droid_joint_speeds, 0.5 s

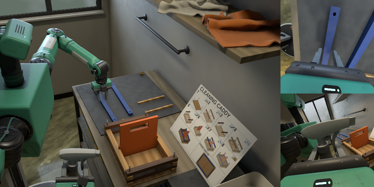R joints 73 106 -78 127 2 76 -87, 311 -320 313, -12 99 -1, 98 12 -17, 51. L joints 71 93 -87 134 -100 78 -26, 352 420 37, 0 -1 -100, 93 38 0, 38. Torso joints 565. Base. Camera 462 -944 1018, 7 82 -57, 100 -7 3

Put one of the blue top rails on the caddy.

[0.00, 0.00, 0.00, 0.00, 0.00, 0.00, 0.00, 0.58, -0.05, -0.02, -0.04, -0.02, -0.06, -0.06, 0.01, 0.66, 0.000, 0.000, 0.000, 0.000]
